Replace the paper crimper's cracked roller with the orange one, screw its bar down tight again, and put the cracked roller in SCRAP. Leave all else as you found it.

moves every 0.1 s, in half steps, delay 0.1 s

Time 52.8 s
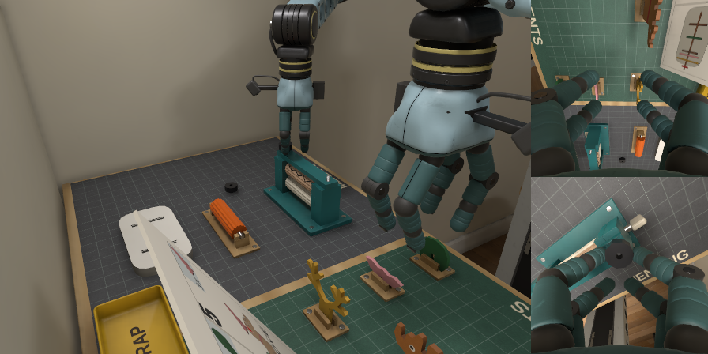C527 R514576429500600500510500599021t519481630i519519631m481508628r481492628e546503496 L538554329501600500412501453040t519528631i519472631m481472631r481528631e590506273

Rt500516493i500477489m500490494r500511494
R500498503499492502500t500512496i500482493m500495498r500505498
R501498508499450502500t500506498i500491497m500503501r500497501
R499498517499404502500t500507498i500489496m500501500r500499500
R495498522500366500500t500509497i500488495m500499499r500501499
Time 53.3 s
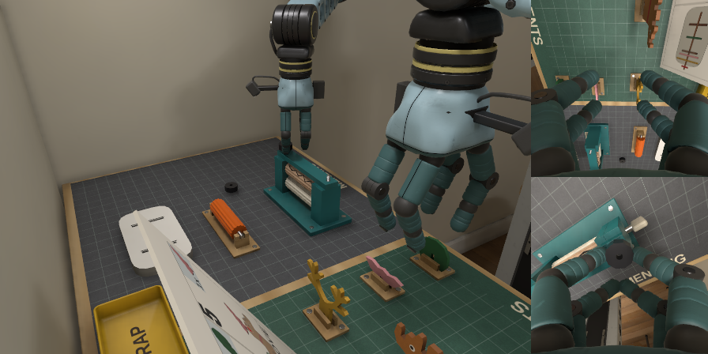C527 R514576430500600500497500600021t519482630i519519631m481507627r481493627e546503496 L538554329501600500412500453040t519528631i519472631m481472631r481528631e590506273

R491498524500350500500t500511496i500485494m500496498r500504498
R485498521500342500500t500513496i500482493m500493497r500507497e494476508
R483498517500340500500t500514495i500480492m500492496r500508496e492478504
R479498513500340500500e489478501
R476498506500340500500t500513495m500493497e485480496
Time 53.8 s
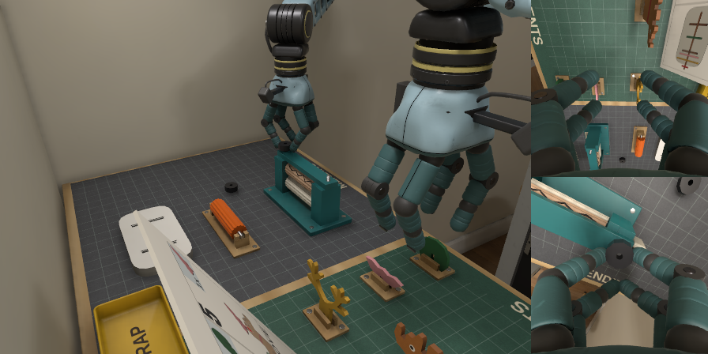C527 R511576434500600500413500549020t519482630i519519630m481506626r481494626e546499498 L538554329501600500412500453040t519528631i519472631m481472631r481528631e590507273

R476498501499340502500i500481492m500494497r500506497
R477498496499340502500
R478498489499340502500
R482498485500338500500
R485496480502338501500
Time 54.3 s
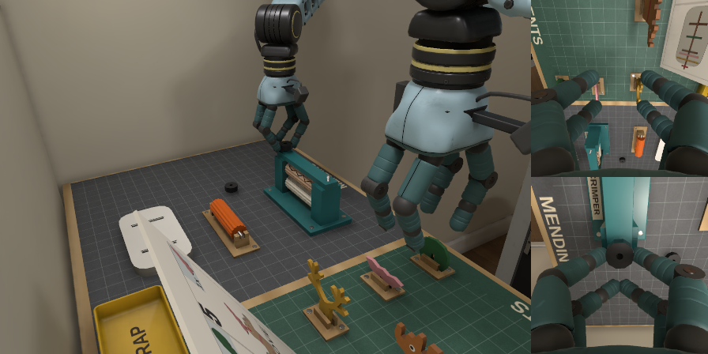C527 R506576434500600500416500445020t519482630i519519630m481506626r481494626e543496497 L538554329501600500412500453040t519528631i519472631m481472631r481528631e590507273

R491496477502340501500e477490478
R496498476500340500500e477488478
R500498474500340500500e478488479
R508498475500340500500e481490482
R512498476500338500500e483490483
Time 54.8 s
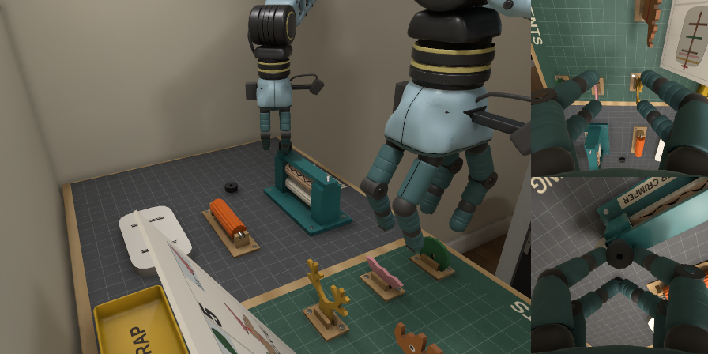C527 R504576429500600500511500401020t519482630i519519630m481506626r481494626e539495493 L538554329501600500412501453040t519528631i519472631m481472631r481528631e591506273

R518498478500338500500
R522498482500340500500
R526498488500340500500
R529498493500340500500t500512496i501481493
R530498499500340500500i501481493e496482502
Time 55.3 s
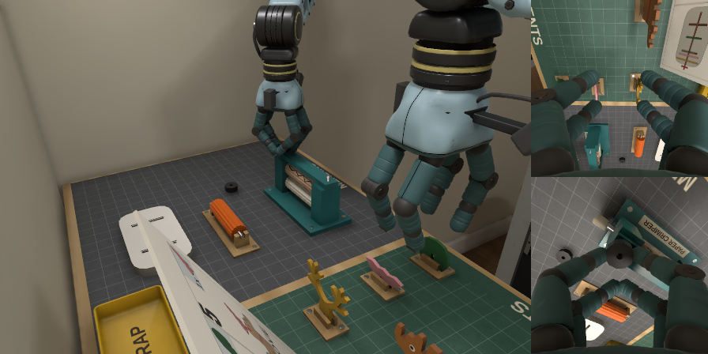C527 R507576425500600500594500465020t519482630i519519630m481506626r481494626e537493490 L538554329501600500412501453040t519528631i519472631m481472631r481528631e591506273

R530498504500340500500i501481493
R528498510500340500500i501482493
R524498515500346500500t500509497i501486495m500496498r500504498
R517498514500382500500t500503499i500495498m500499499r500501499
Rt500499500i500501500m500501500r500499500
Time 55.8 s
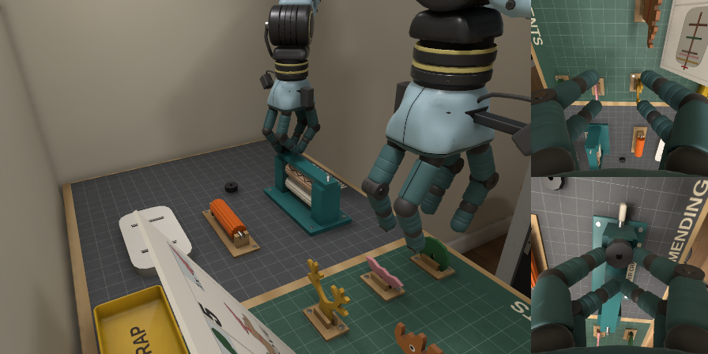C527 R512576426500600500575500566021t519482630i519519630m481506626r481494626e537490491 L538554329501600500412501453040t519528631i519472631m481472631r481528631e591506273

R500498500500510500500t500497500i500503500m500503500r500497500
R492498494500578500500t500497500i500504500m500504500r500496500e495506491
R485498490500626500500e493512486
R479498491500650500500t500499500i500501500e493512486
R478500495500658500500m500503501r500497501e495514488
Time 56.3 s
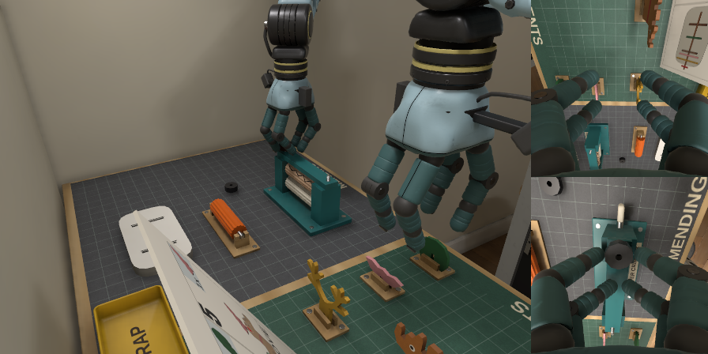C527 R511575426500600500589500545029t519478631i519523631m481510626r481490626e537490491 L538554329501600500412501453040t519528631i519472631m481472631r481528631e590506273

R477500499500660500500m500508503r500492503
R478500505500660500500i500501500m500510503r500490503
R478498511500660500500t500499500m500509503r500491503
R482500516500660500500m500506502r500493502
R486500520500660500500m500504502e509510508
